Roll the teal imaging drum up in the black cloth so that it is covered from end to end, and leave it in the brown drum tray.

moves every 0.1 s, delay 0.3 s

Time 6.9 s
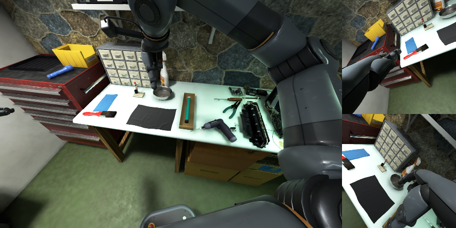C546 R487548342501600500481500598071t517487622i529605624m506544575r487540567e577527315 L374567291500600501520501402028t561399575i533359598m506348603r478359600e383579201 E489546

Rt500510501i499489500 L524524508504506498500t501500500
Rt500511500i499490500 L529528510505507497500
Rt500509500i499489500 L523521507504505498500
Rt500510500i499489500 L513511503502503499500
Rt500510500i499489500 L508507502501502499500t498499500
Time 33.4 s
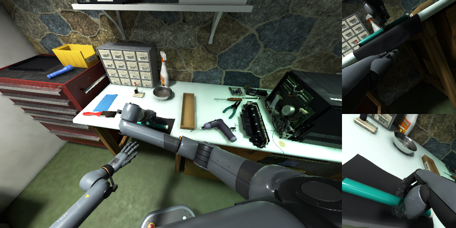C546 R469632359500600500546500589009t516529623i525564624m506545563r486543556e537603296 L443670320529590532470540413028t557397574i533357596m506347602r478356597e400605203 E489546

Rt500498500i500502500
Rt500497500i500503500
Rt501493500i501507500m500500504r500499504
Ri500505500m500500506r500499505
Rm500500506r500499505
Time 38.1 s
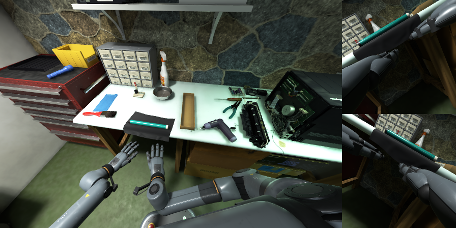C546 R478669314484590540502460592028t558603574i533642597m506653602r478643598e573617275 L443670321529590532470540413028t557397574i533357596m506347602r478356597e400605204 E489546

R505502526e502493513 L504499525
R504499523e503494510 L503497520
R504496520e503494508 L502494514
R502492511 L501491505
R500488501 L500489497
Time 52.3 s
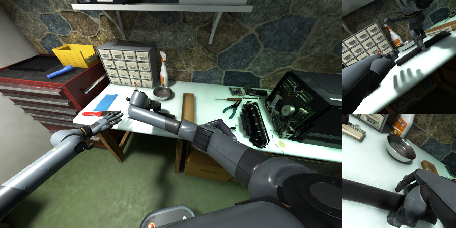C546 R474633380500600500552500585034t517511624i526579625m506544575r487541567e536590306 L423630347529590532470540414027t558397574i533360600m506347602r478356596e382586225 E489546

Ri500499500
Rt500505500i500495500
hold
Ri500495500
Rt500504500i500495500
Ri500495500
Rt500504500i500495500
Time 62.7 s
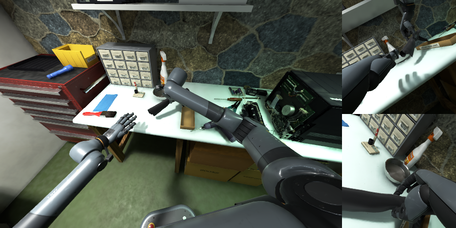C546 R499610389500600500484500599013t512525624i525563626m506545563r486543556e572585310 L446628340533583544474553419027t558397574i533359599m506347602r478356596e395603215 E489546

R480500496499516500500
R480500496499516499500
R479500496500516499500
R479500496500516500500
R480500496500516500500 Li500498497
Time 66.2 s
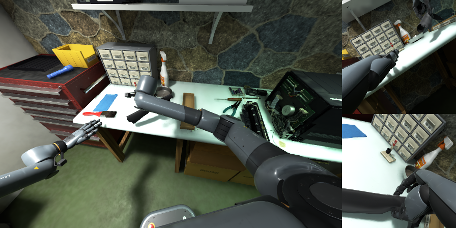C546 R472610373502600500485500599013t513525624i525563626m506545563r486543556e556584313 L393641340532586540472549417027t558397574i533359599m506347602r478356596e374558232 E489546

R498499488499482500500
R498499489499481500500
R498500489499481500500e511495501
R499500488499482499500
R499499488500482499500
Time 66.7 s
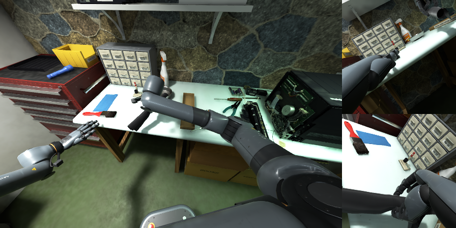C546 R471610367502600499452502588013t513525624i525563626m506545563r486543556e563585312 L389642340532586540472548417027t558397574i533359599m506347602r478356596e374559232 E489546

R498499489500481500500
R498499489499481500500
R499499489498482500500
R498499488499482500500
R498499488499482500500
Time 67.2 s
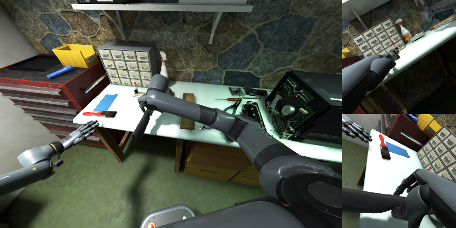C546 R470610360504600500424503565013t513525624i525563626m506545563r486543556e568583312 L389642340532586540472548417027t558397574i533359599m506347602r478356596e374559232 E489546

R498499489499482500500
R499500489499482500500
R499500489499481500500
R498499489499481500500
R498499488499482500500
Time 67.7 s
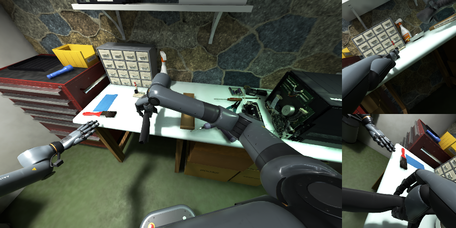C546 R469610354505600499406505535013t512525624i525563626m506545563r486543556e570582312 L389642340532586540472548417027t558397574i533359599m506347602r478356596e374559232 E489546

R498500488498482499500
R498500489498481499500
R498499489499481500500
R498500488499482500500
R499500488499482500500 L500499500
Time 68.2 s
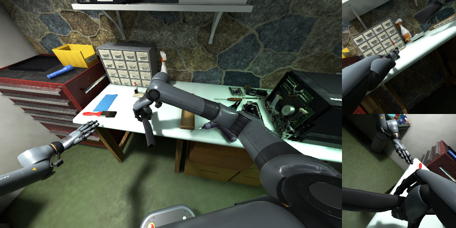C546 R468610348505600499400505504013t512525624i525563626m506545563r486543556e568580313 L389642340532586540472548417027t558397574i533359599m506347602r478356596e374559232 E489546

R499499489499482500500
R498499489498482500500
R498500489498482499500
R498500488499481499500
R498499488499481500500
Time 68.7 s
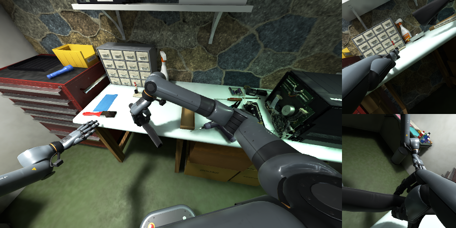C546 R467610341506600499406505465013t512525624i525563626m506545563r486543556e564579315 L389642340532586540472548417027t558397574i533359599m506347602r478356596e374559232 E489546

R498499488498482500500
R498499489498482500500
R498500489499482500500
R498503489499482499500
R498511490499485499500
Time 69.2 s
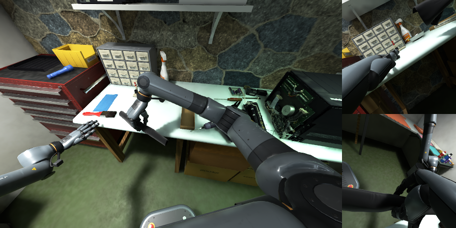C546 R466610335507600498424504435013t512525624i525563626m506545563r486543556e557577316 L389642340532586540472548417027t558397574i533359599m506347602r478356596e374559232 E489546

R499520492499489500500
R500528496499494500500
R500531499
R500528500t505519496i498482494
R500522499t505520495i498481493
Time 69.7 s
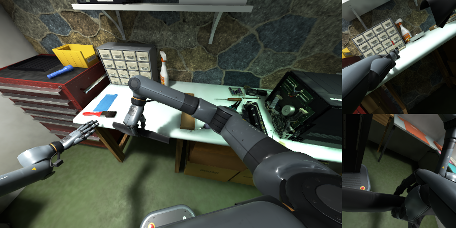C546 R465613330508600499446503416013t512525624i525563626m506545563r486543556e550577316 L389642340532586540472548417027t558397574i533359599m506347602r478356596e374559232 E489546

R500511500t505516496i499485495
R500503500t505512498i499488497
R500500500500499500500
Rm500499501
Rr500499501
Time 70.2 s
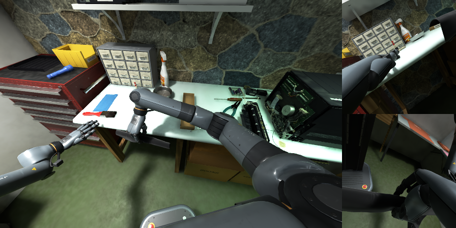C546 R465627329509600498448503414013t512525624i525563626m506545563r486543556e549582314 L389642340532586540472548417027t558397574i533359599m506347602r478356596e374559232 E489546

Rt503513497i499487496
hold
hold
hold
hold
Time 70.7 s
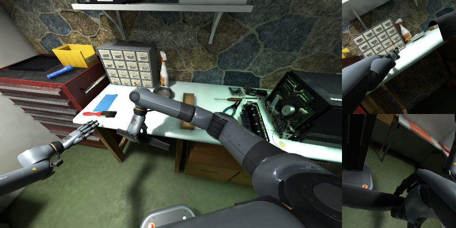C546 R465627330509600498449503414014t514524624i525564626m506544564r486542557e549582314 L389642340532586540472548417027t558397574i533359599m506347602r478356596e374559232 E489546

hold
R502499508
R503499516 Li500499498
R503499520
R503497522 Li500498497
R504494521e494487505 Li500497497
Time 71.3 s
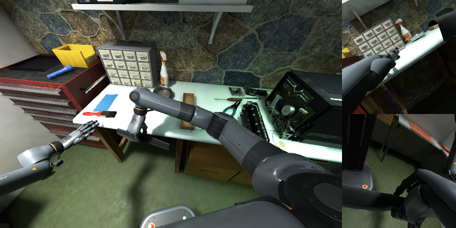C546 R465627331509600498449503414013t514524624i525564626m506544564r487542557e548581314 L389642340532586540472548417027t558397574i533359598m506347602r478356596e374559233 E489546

R504491520t504514498
R504492521t504516497i499485495 Li500497497
R504494521t504517496i499483494r500501499 Li500498497
R503497521t504519496i498482494m500501499
R503500521t504521495i498481493
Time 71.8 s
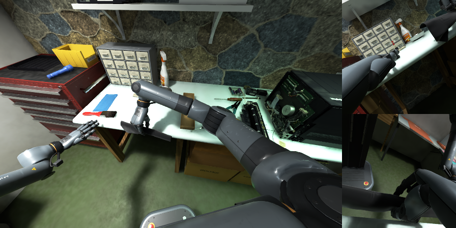C546 R467625342509600498449503414013t514524624i525564626m506544564r487542557e544576316 L389642340532586540472548417028t558397574i533358597m506347602r478356596e374559232 E489546

R504503519501500501500t505522494i498479492 Li500499498
R504507516501500502500 Li500499498
R503510511501500503500 Li500499498
R502511507501500504500
R501511504501500503500
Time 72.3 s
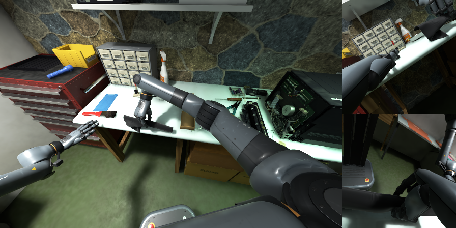C546 R469624354508600498449502414013t512524624i525563626m506545563r486543556e537570316 L389642340532586540472548417027t558397574i533358598m506347602r478356596e374558232 E489546

R500511502501500503500
R500510501501500503500
R500508500
R500504500500500501500t505517496i498484494
Rt505513498i499488496
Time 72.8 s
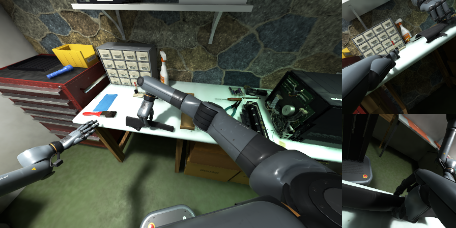C546 R470630358502600499449501414013t512525624i525563626m506545563r486543556e535572316 L389642340532586540472548417027t558397574i533360600m506347602r478356596e374558232 E489546

R500500500
Rm500500501
Rr500499501
hold
Rt504513498i499488497m500499501
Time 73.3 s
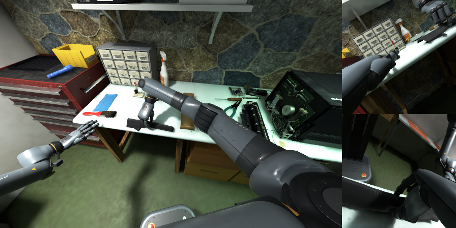C546 R470632358500600500449500414014t513524624i525563626m506545563r486543556e536573315 L389642340532586540472548417027t558397574i533360600m506347602r478356596e374558232 E489546

R500501500t504507498i500495498m500499503r500499503
Rt503498499i500506499m500498507r500499505
R500501500t503494499i501511499m500499509r500499505
Rt502493500i501511499m500500507r500500506
Rm500501504r500499505
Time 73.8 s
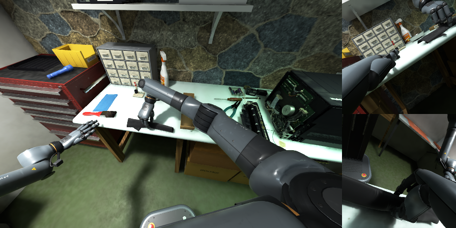C546 R470633358500600500449500414014t515524624i525564626m506544566r487542559e535573315 L389642340532586540472548417027t558397574i533360600m506347602r478356596e374558232 E489546

R500498500t500498500i500502500
R500497500
R500494500
R501485500
R501476499500501500500
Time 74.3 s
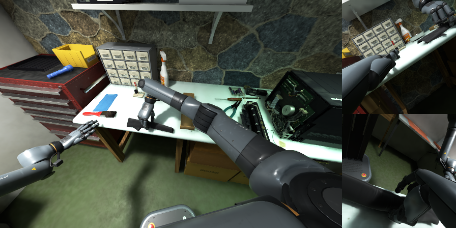C546 R470632358500600500449500414026t517518624i526576625m506544575r487540567e535573315 L389642340532586540472548417027t558397574i533360600m506347602r478356596e374559232 E489546

R501469499500504500500
R502469499500508500500e521493506
R504480499500513500500e526500504 L503499500
R505492498499517500500 L505497500499500500500
R504496498499518500500 L507496500
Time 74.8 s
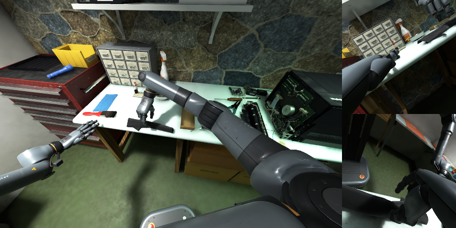C546 R470623358500600500447500415025t517518624i526575625m506544575r487540567e540571317 L389642340532586540472548417027t558397574i533360600m506347602r478356596e374559232 E489546

R504496498500518500500 L509495500
R504496498500519500500 L509495499
R504496498500519500500 L511494499499500500500
R505496498500518500500 L513493499
R505497498500518501500 L515492499499500501500
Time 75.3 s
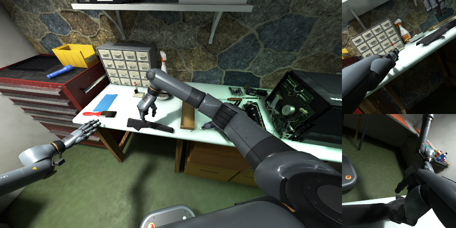C546 R472616357500600500422500438025t517518624i526575625m506544575r487540567e554574317 L393640340532587539472548417027t558397574i533360600m506347602r478356596e374557232 E489546

R504497498500518501500 L515492499499500501500
R504496498499518500500 L516492499
R504496498499518500500 L516491500499500500500
R504496498500518500500e518501495 L516491500
R504496498500518500500 L516491500499501501500
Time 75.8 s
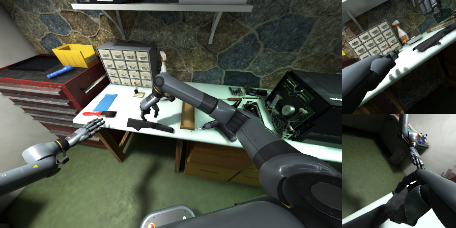C546 R474614355500600500405500469025t517518624i526575625m506544575r487540567e566578314 L400636339531588537472546416027t558397574i533360600m506347602r478356596e374555229 E489546

R504497498500518500500 L517492499498501501500
R504497498500518500500 L517491499
R504498497500518500500 L516491499499500500500
R504500496501518502500 L517492500499500500500
R504502495501518503500 L518493501499500500500
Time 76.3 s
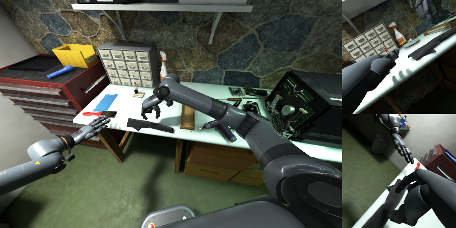C546 R476613355500600500400500500025t517518624i526575625m506544575r487540567e575580312 L408632339530589535470544415027t558397574i533360600m506347602r478356596e374554227 E489546

R504504493502518504500 L518493501499500501500
R503505493502517505500 L518493501499500501500
R503506492502517505500 L517494501499500500500
R503506493503518505500 L518495502499501500500
R503506493503518505500 L518496503
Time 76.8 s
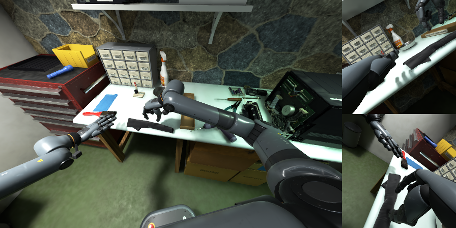C546 R478613352495600503407494537025t517518624i526575625m506544575r487540567e582585306 L419628338529590533470541414027t558397574i533360600m506347602r478356596e374560223 E489546

R503506493502517505500 L518496504499500500500
R503507492502517505500 L518497504
R503507492502517504500 L518497505499500501500
R503506493503517504500 L518498505
R503506493503518505500 L518497505
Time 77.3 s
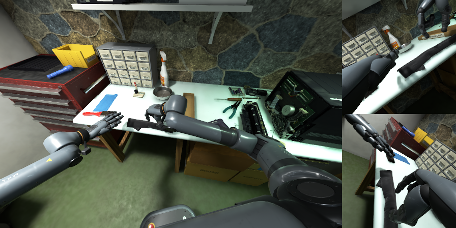C546 R479616348487599510425483564025t517518624i526575625m506544575r487540567e586594297 L428625340529590531470539413027t558397574i533360600m506347602r478356596e376569222 E489546

R503506492502518505500 L518498505499501500500
R503506493502517505500 L518498505
R502506493503517504500 L517499504499500500500
R502507493503518504500 L515499504
R502506492503518505500 L513499503
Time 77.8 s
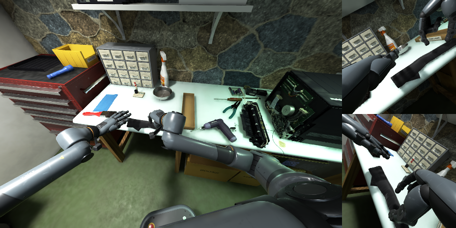C546 R481620344483597520453474584025t517518624i526575625m506544575r487540567e584605287 L438624342528591529469538413027t558397574i533360600m506347602r478356596e378578226 E489546

R503506492502517505500e489511487 L511499503499500501500
R503506493502516504500 L510499503
R502506494502515504500 L509499503
R501505495502512503500 L506499502
R501502496501508502500 L504499501
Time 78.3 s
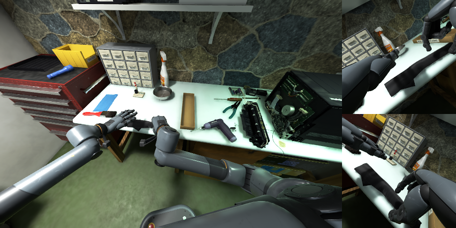C546 R482623340482594530485467593025t517518624i526575625m506544575r487540567e578614278 L445623344528592528469536412027t558397574i533359599m506347602r478356596e381584230 E489546

R500501498
L501500500
hold
hold
Rt501500500i500501500
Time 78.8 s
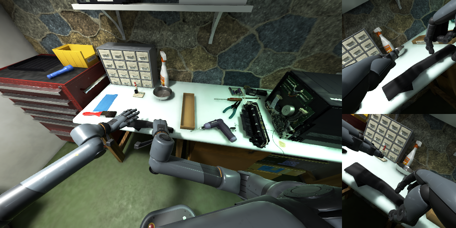C546 R483624338483592535501465594025t517518624i526575625m506544575r487540567e573617274 L448623345528592528469536412027t558397574i533359599m506347602r478356596e383587231 E489546

Rt521510500i501511500m500500510r500500503
Rt545531490i503534495m500517537r500502522
Rt551552474i506555481m500565548r498535550
Rt529564459i506551475m500598522r493586538
Rt494558459i503529481m500589487r492595508
Rt484536475i501510491m500548475r494565483
Rt487515490i501505494r497525484 Li500497497
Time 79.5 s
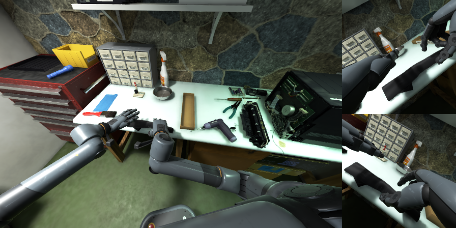C546 R482624338483592535501465594023t552536620i528598623m506550602r487540581e573617274 L448623345528592528469536412027t558397574i533359599m506347602r478356596e383587231 E489546

Rt494505498i501505495m500505495r499508493
R500503500t497502499r499505495 L500503500
R500513499 L500512500i500499498
R500523499 L501522500i500500499
R500529499r500501499 L501530501500501500500i500501500
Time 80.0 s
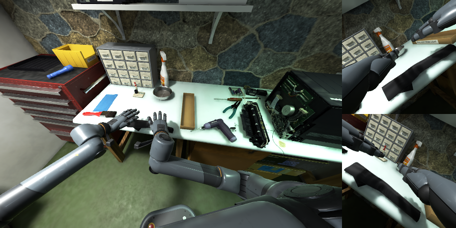C546 R482624338483592535501465594028t560602575i533642598m506652602r479640601e573617274 L448623345528592528469536412028t558397574i533357597m506347602r478356596e383587231 E489546

R500531499t501500500e506500495 L501532501
R500527499 L500527500
R500520500t499500500 L500520500
R500514500t497501500 L500514500
R500509499500500500500 L500509499
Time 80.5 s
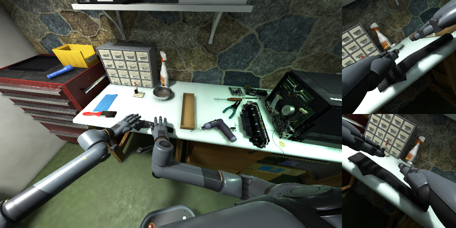C546 R482635338483592535501465594029t559603574i533643597m506653601r478644597e575618271 L448633345528592527468536412028t558397574i533357596m506347602r478356596e386592231 E489546

R500505499t499501500 L500505499r500500501
Li500500501r500501502
hold
Rt498501500 Lr500504504
Rt496501500 Lr500504505
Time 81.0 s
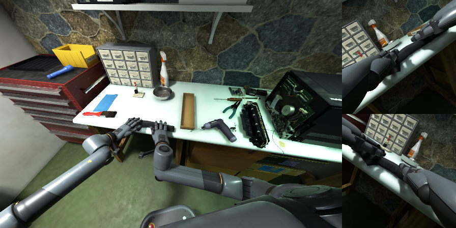C546 R482644338483592535501465594028t558603574i533643597m506653601r478644597e576618269 L448642346528592528468536413028t558397574i533357595m506347601r478354594e388595231 E489546

hold
R500501500t500499500 Li500501501r500504505
R500502500t502500500 L500503500
R500502500 Li500501501r501505506
hold
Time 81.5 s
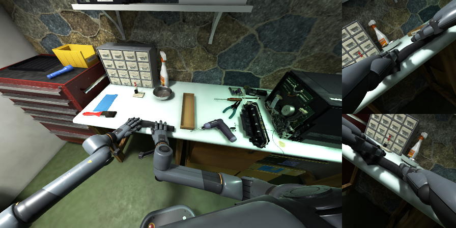C546 R482644338483592535501465594028t556604574i533643597m506653601r478644597e576618269 L448642346528592529468537413028t558397574i533357596m506347601r478354595e388595230 E489546

L500503499r501505506
Ri500500499
Ri500500499 Lr501506506
Ri500500499
R500502501i500500498 Lr501506506
Ri500500498 Li500500499
R499502500i500500498 L500504499
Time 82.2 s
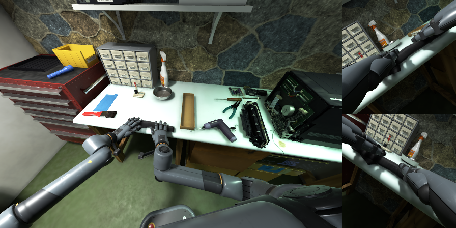C546 R482644338483592535501464593028t558603574i533643597m506653601r478644597e576618269 L448642346528592529468537413028t558397574i533358597m506347601r478355596e388596230 E489546

Ri500500497
Ri500501496 Li500499500r501505506
R500502501i500501496 Lr501504505
Ri500500501
Ri500501501
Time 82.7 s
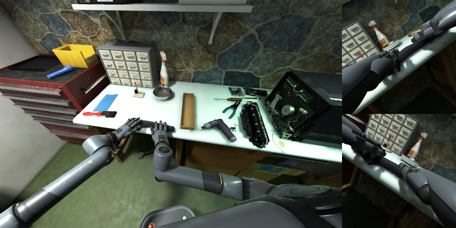C546 R482644338483592535501464593028t558603574i533643597m506653601r478644597e575618269 L448642346528592529468537413028t558397574i533358596m506347601r478356597e388596230 E489546

Ri500499503 L500504500r501505506
R501502508r500499501 L501505508
R503504517 L503506517
R504506525r500499502 L504508524
R505505529 L504506528
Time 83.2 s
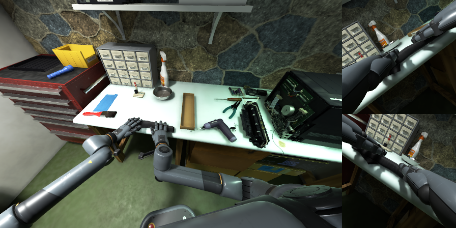C546 R482645338483592535501465594029t558603574i533644595m506653601r478645596e575618269 L448642346528592529468538413028t558397574i533357596m506347601r478355596e388596230 E489546

R505504529 L505506529
R505505529 L505505530r500502502
R505506529 L504505530r500499498
R506506530 L504505530499499501500r500496496
R506506530t499500501r500500499 L504505530t499500501r500496495
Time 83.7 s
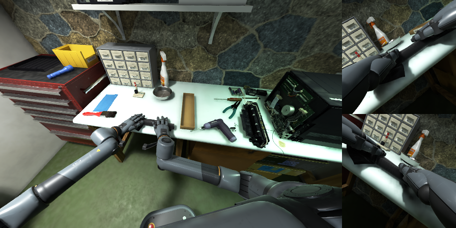C546 R484646351483592535501464593028t558603574i533643597m506653601r478644597e575617274 L450644359528592528468537413028t558397573i533357597m506347601r479360602e392597243 E489546

R506507530 L504506530t501500501
R506507529 L504507530
R506507529t500500501 L503506530t499500501
R506508527 L503507527t499500501
R505508524 L502507524t498499500
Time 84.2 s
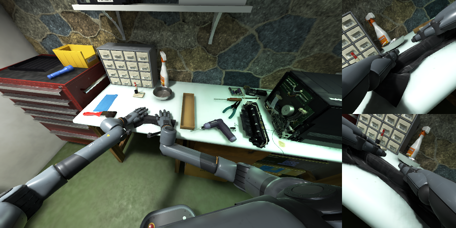C546 R487647365483592535501464593028t559603574i533643597m506653601r478643598e573614281 L453644373529592528468536412028t558397574i533357597m506347601r478357598e398596258 E489546

R503508515t500499500 L500508516t499500500
R501507506t499500500 Lt497499500
Rt499501500 Lt499500500
Rt498501500 L499506499t499499500
Rt499501500
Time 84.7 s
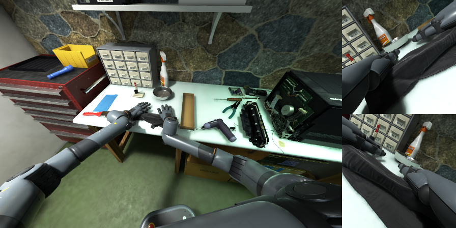C546 R489647380483592534501465594029t559603574i533643597m506653601r478644597e570611286 L456645387528592527468535412028t559397574i533357597m506347601r478356597e405592271 E489546

Rt500500499 L499506500501500500500
Rt499501500 Lt500500501
Lt497499500i500499499
Lt498500500i500501500
R499505500 Li500501500
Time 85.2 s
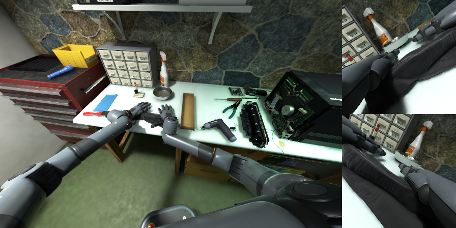C546 R489647380483592534501465594028t558603574i533643597m506653601r478644597e570611287 L456645388528592527468535412028t559397574i533357597m506347601r478356597e405592271 E489546

R500498500 L500498499
R500488499 L500489499t499500500
R499476493500500500500 L498477493500500501500t501500500
R497467483498500500500t501500500e507496502 L496467483499500501500
R496464474497499499500 L495464473497500501500t502500500
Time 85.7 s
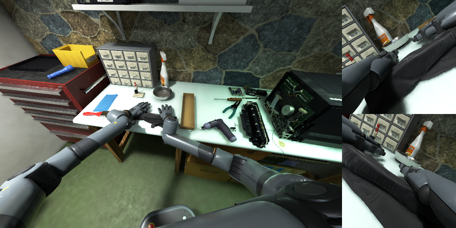C546 R490647380483593534501466594028t557604574i533643597m506653601r478644597e570611286 L456644387528592526468535412027t556397574i533358596m506347601r478356597e405592270 E489546

R496463469496499499500 L494465467495501501500
R496464468495499499500t501499500 L493466466495501502500
R496466470494499500500t501500500 L493468467495501502500
R496472475495499500500t499500500e497499504 L495473473496501501500t501500500
R497479481497500499500e497498505 L497480481496501501500
